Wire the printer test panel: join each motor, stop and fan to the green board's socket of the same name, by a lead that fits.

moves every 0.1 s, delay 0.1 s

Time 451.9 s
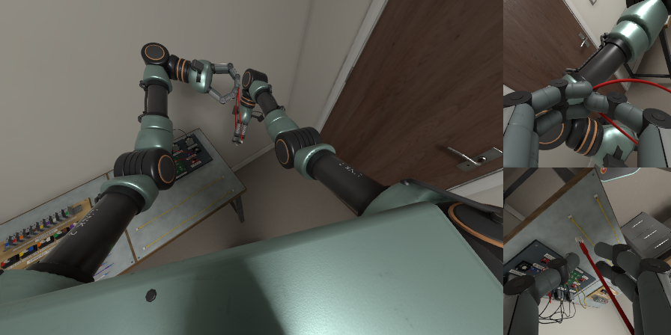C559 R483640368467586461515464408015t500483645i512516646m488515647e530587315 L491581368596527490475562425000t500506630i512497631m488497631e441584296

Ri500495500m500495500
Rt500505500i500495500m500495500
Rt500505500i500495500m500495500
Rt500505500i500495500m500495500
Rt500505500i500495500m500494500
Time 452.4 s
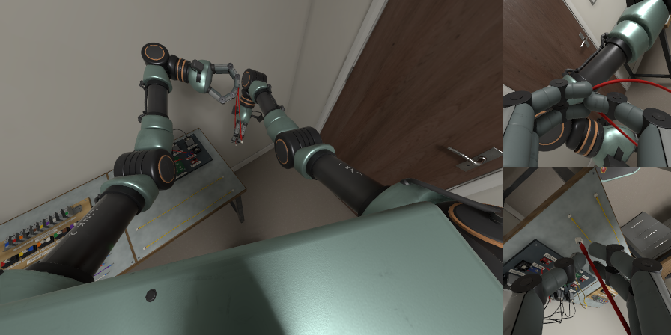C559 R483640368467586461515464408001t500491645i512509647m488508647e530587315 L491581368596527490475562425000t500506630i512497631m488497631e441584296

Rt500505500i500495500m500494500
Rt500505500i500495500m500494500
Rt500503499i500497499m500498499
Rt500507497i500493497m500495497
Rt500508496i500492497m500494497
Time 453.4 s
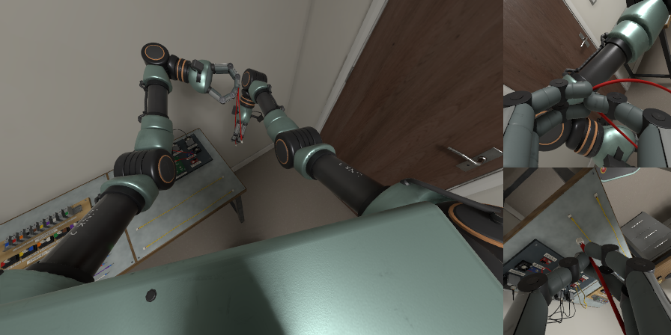C559 R483640368467586461515464408000t500494646i512506647m488503646e530587315 L491581368596527490475562425000t500506630i512497631m488497631e441584296

Rt500489500i500510500m500512501
Ri500508500m500508500
Rt500497500i500504500m500504500
Ri500501500
hold
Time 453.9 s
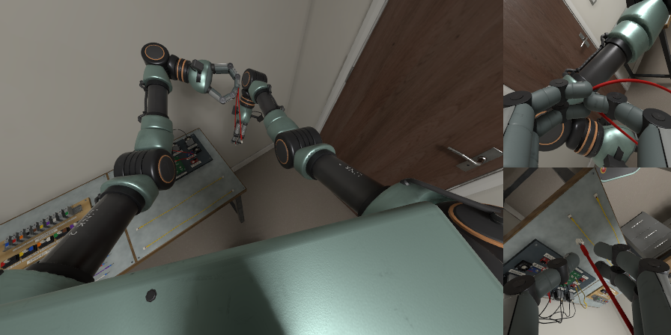C559 R483640368467586461515464408015t500483645i512515647m488515646e530587315 L491581368596527490475562425000t500506630i512497631m488497631e441584296

hold
hold
hold
hold
hold
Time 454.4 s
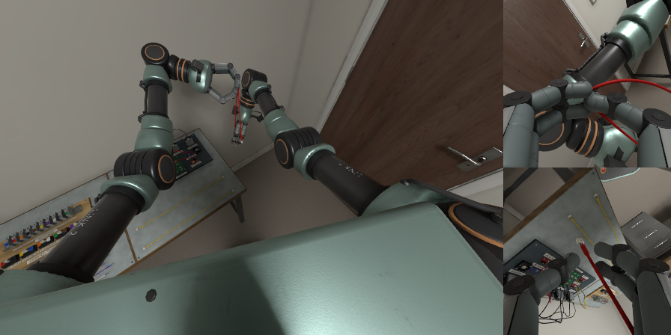C559 R483640368467586461515464408014t500484645i512515647m488515647e530587315 L491581368596527490475562425000t500506630i512497631m488497631e441584296

hold
hold
R499498496
R497498495t500503500i500496500m500496500
Rt500504500i500495500m500495500
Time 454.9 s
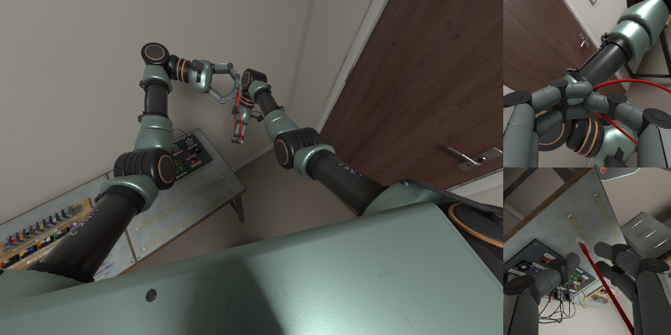C559 R483640367467586461515464408014t500484645i512515647m488515647e530587315 L491581368596527490475562425000t500506630i512497631m488497631e441584296

Rt500504500i500495500
R500499498t500504500i500495500m500495500
Rt500504500i500495500m500495500
Rt500504500i500495500m500495500
Rt500504500i500494500m500495500
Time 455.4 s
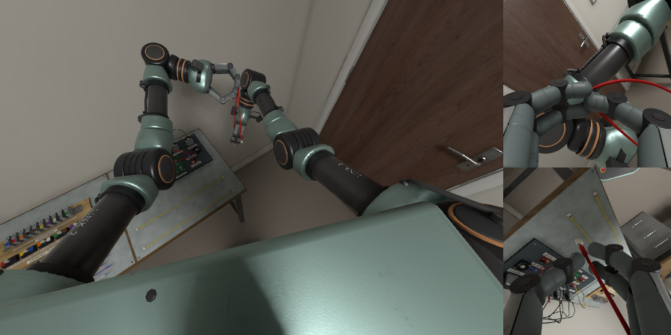C559 R482640367467586461515464408001t500490645i512508647m488508647e530588314 L491581368596527490475562425000t500506630i512497631m488497631e441584296

Rt500504500i500494500m500495500
Rt500504501i500494500m500495500
Rt500502500m500495500
Rt500504499i500495498m500497499
Rt500505497i500494497m500496498
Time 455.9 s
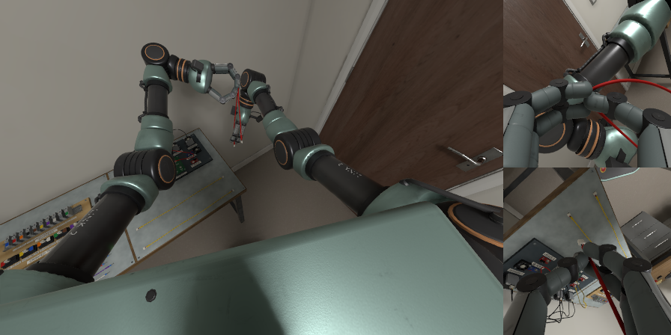C559 R482640367467586461515464408000t500493646i512504648m488503647e530588314 L491581368596527490475562425000t500506630i512497631m488497631e441584296

hold
Rt500505498
Ri500497499
hold
hold
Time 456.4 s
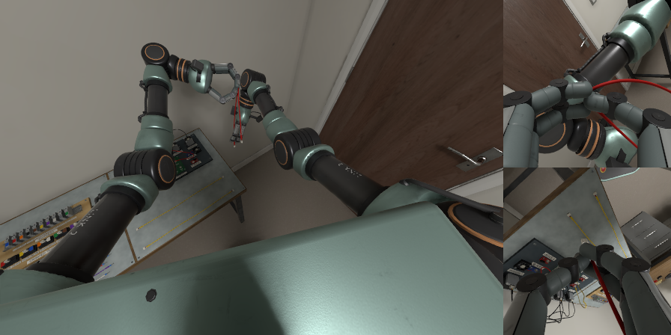C559 R482640367467586461515464408000t500494646i512500646m488502647e530588314 L491581368596527490475562425000t500506630i512497631m488497631e441584296

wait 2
Rt500500499i500502499m500501499
Rt500493500i500510500m500509500
Rt500488500i500516500m500514500
Rm500513500
hold
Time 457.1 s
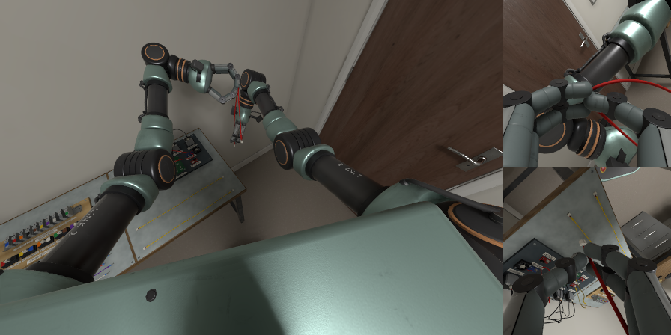C559 R482640367467586461515464408002t500489645i512507646m488508646e530588314 L491581368596527490475562425000t500506630i512497631m488497631e441584296

hold
Ri500502500
hold
hold
hold
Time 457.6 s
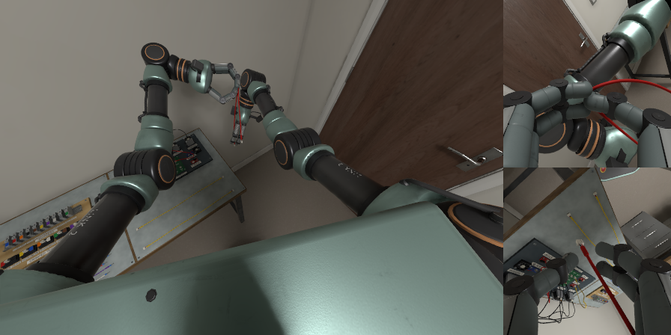C559 R482640367467586461515464408018t500482646i512517646m488517646e530588314 L491581368596527490475562425000t500506630i512497631m488497631e441584296

hold
hold
R503499499498502502500
R505499500496505504500
R507500501495507505500
R507500500495507505500
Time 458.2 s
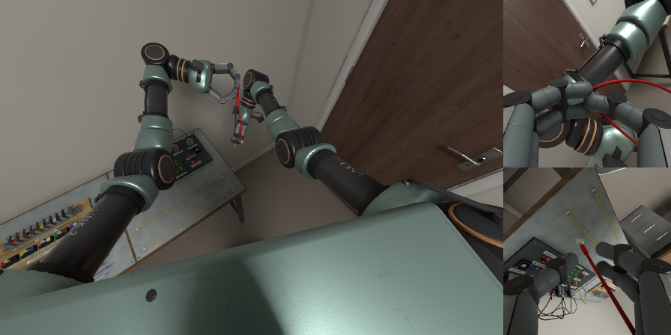C559 R483640368462583460512461409018t500482646i512517646m488517646e531587315 L491581368596527490475562425000t500506630i512497631m488497631e442584296

hold
hold
R500498497500500501500
hold
R500499498
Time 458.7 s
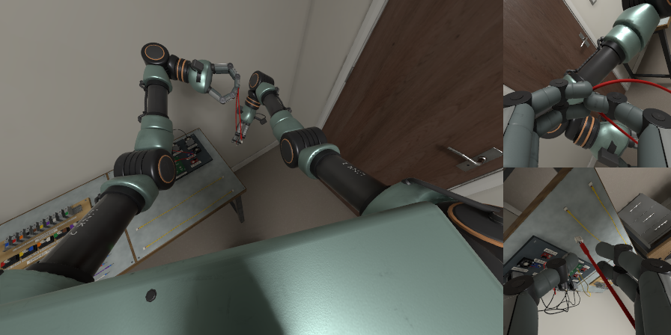C559 R484640368456580458509458410018t500482646i512517646m488517646e534588316 L491581368596527490475562425000t500506630i512497631m488497631e441584296

hold
hold
hold
hold
hold
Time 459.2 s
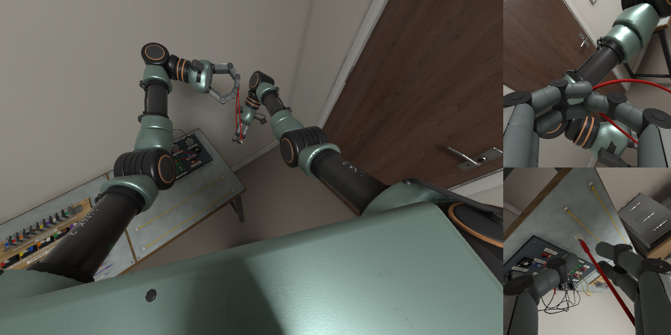C559 R484640368456580458509458410018t500482646i512517646m488517646e534588316 L491581368596527490475562425000t500506630i512497631m488497631e441584296

hold
R501498497
R502498496t500505500i500496500m500496500
Ri500495500
R501499497t500505500m500496500
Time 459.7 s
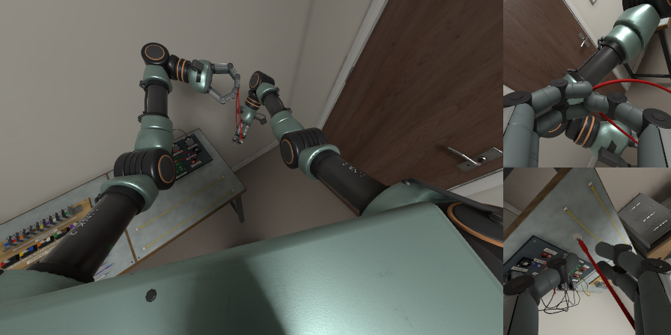C559 R484640368456580458509458410015t500484646i512516647m488516646e534589316 L491581368596527490475562425000t500506630i512497631m488497631e441584296

Rt500505500i500495500m500495500
Rt500505500i500495500m500495500
Rt500505500i500495500
Rt500505500i500495500m500495500
Rt500504500i500495500m500495500
